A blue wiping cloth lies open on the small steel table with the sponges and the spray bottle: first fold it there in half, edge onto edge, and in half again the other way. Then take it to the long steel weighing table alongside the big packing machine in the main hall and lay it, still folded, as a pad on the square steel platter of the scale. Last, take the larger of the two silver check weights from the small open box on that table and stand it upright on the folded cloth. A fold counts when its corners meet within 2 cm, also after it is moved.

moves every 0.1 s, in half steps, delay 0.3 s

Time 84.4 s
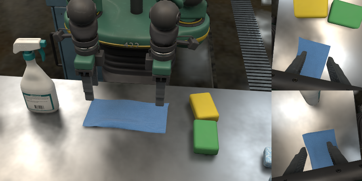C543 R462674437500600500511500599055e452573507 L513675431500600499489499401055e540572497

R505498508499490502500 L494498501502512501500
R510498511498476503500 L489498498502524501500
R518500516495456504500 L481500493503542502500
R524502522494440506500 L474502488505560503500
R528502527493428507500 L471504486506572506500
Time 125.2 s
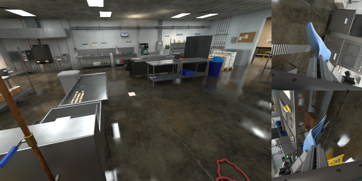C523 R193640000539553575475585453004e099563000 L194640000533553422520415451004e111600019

B509545586
B509545586
L496496501 B509545586
B509545586
B508544585
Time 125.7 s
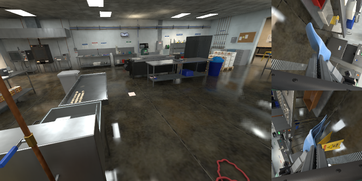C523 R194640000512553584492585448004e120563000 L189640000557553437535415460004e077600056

B508544585
B509544584
B509543582
B509542581
B508541579
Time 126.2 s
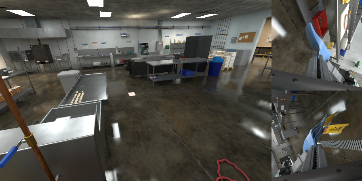C523 R172640033485553583510585448004e126563000 L162640048574553459546415474004e033600079

B508540577
B508539575
B508538573
B508537571
B508536568
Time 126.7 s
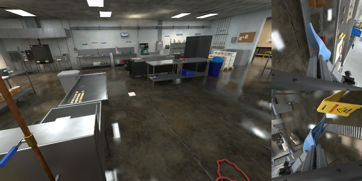C523 R133640085461553575525585453004e118563000 L120640096583553483552415489004e000600087

B508534565
B507532563
B507531560
B507529556
B506527552
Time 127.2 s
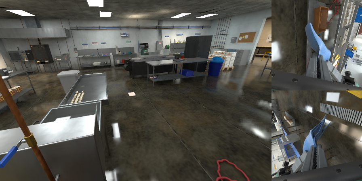C523 R090640119443553562536585461004e101563015 L074640126585553504553415502004e000600083

B505525549
B506523545
B506521541
B505520538
B504518534
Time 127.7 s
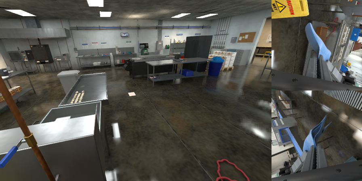C523 R051640136432553550543585469004e083563036 L034640139582553521551415513004e000600073

B504515529
B503513525
B503511521
B502508517
B502506512
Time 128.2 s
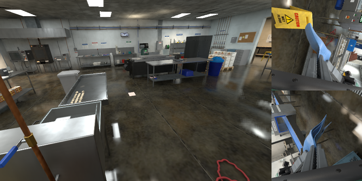C523 R026640143426553541547585474004e070563048 L008640144579553531549415519004e000600064

B501504508
hold
hold
hold
hold
